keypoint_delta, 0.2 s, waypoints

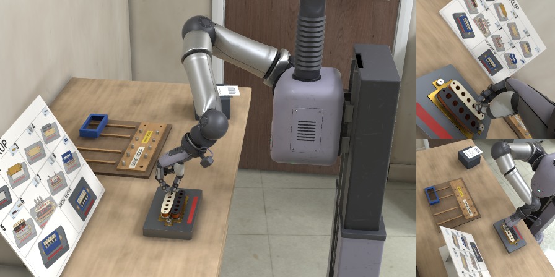R -87 888 1445, -3 100 1, -99 -3 12, 1, tips 12 33 105, 20 46 105, 5 46 105, -9 35 48. Base. Camera 1809, 0 46 89, 100 -1 0

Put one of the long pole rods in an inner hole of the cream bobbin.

R506503499486499502495498501t500506498i499497499m500497498r500500500 B500500500
